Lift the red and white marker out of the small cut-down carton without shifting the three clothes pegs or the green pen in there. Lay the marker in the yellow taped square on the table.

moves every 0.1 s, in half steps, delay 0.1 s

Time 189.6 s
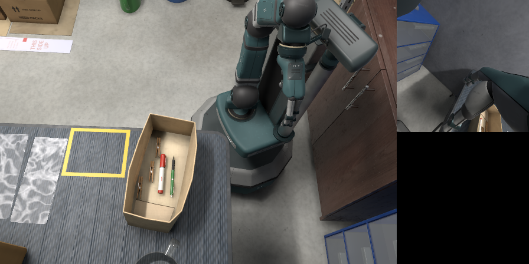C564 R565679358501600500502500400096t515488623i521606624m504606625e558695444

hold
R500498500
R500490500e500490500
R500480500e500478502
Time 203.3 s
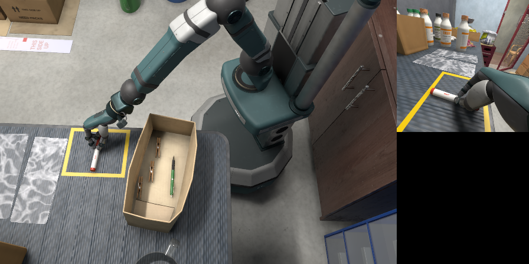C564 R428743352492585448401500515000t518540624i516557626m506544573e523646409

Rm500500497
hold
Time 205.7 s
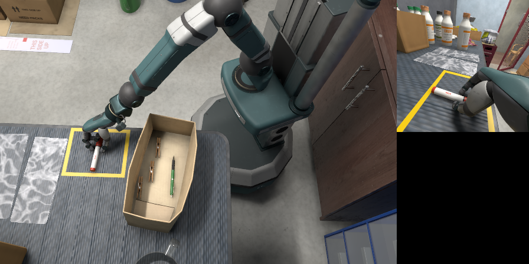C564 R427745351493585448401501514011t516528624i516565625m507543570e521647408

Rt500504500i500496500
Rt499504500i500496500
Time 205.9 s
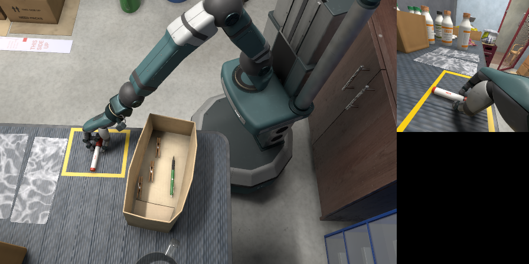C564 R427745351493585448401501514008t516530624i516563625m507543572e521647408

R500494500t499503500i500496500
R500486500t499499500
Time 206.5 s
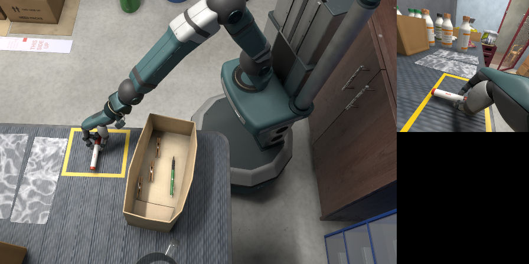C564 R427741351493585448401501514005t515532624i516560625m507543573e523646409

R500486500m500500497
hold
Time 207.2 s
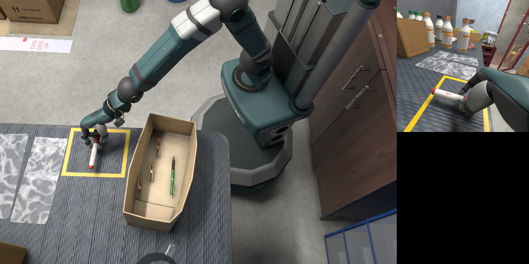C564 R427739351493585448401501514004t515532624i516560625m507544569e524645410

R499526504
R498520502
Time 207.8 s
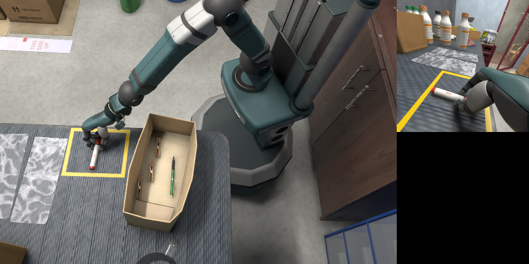C564 R427745352493585448401501515004t515532624i516560625m507544569e521647409

R500498500t500502500i500498500
Rt499500500i500499500
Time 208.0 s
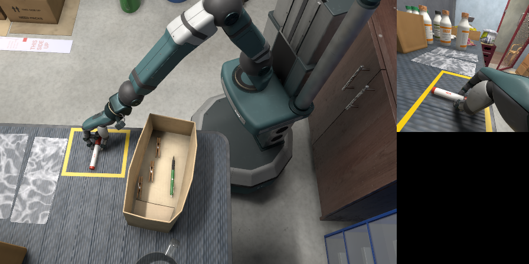C564 R427745352493585448401501515004t515532624i516560625m507544569e521647409

R500496500t500498500i500502500
R500492500t500496500i500504500
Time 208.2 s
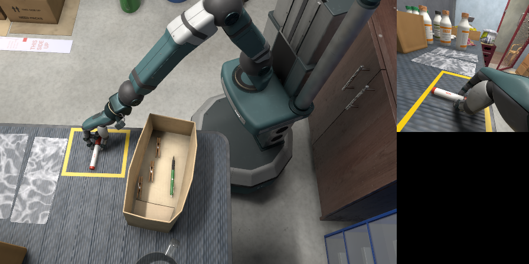C564 R427745352493585448401501515005t515532624i515560626m507543569e521647409

R500482500t500490500i499512500m500500501
R500470502t500492500i499510500m500500502
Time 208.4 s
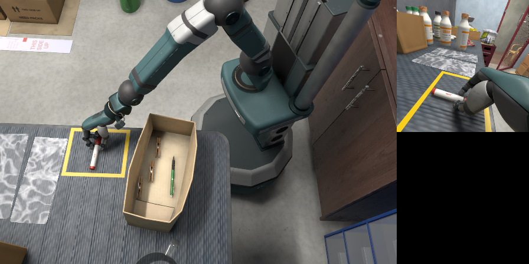C564 R427744352493585448401501515008t515530624i516562626m507543569e522646409

R505456503
R511442506m500500502
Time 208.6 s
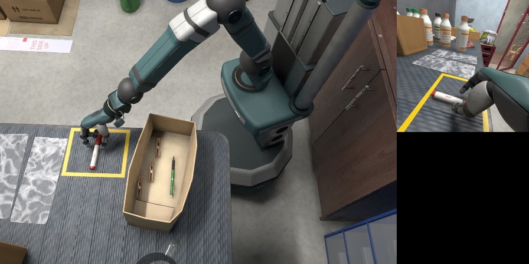C564 R427741352493585448401501515017t515524624i515569626m507543570e523646410

R522430510m499500502
R531424514m499500502
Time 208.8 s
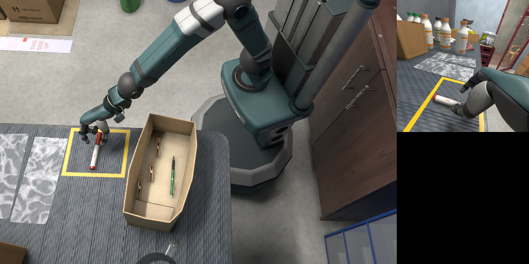C564 R428734353492585448401501515020t515523624i515571626m507543572e527644411

R536432518m500500502
R534446516
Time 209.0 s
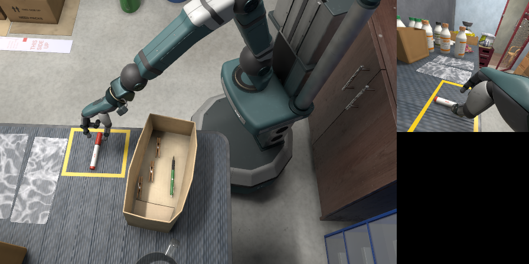C564 R432726355492585448401500515020t515523624i515571626m506543573e533641414

R522470510m500500501
R509490502
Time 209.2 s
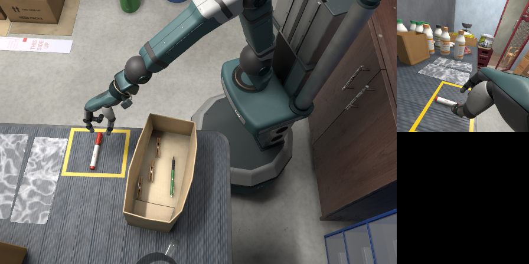C564 R435721357492585448401500515020t515522624i515572626m507543574e538639417

hold
hold
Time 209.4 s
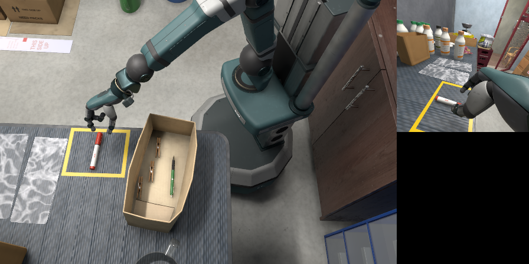C564 R436720357492585448401501515020t515522624i515572626m506543574e540639418

hold
hold
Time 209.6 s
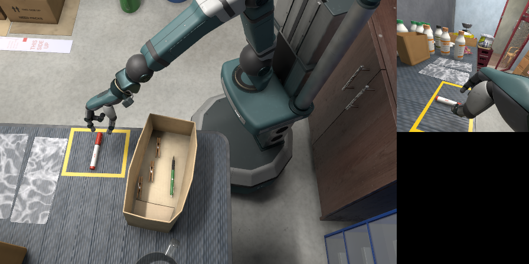C564 R436720357493585448401501515020t515522624i515572626m506543574e540639418

hold
hold
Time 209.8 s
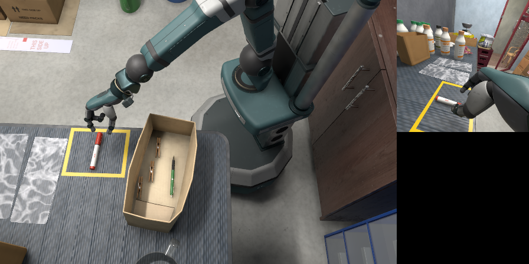C564 R436720357493585448401501515020t515522624i515572626m506543574e540639418

hold
hold
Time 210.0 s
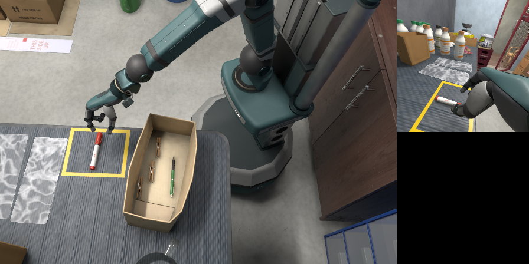C564 R436720357493585448401501515020t515522624i515572626m506543574e540639418

hold
hold
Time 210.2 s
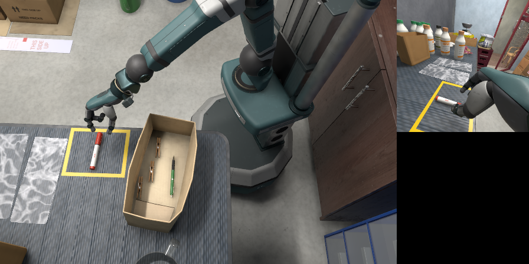C564 R436720357493585448401501515020t515522624i515572626m506543574e540639418

done
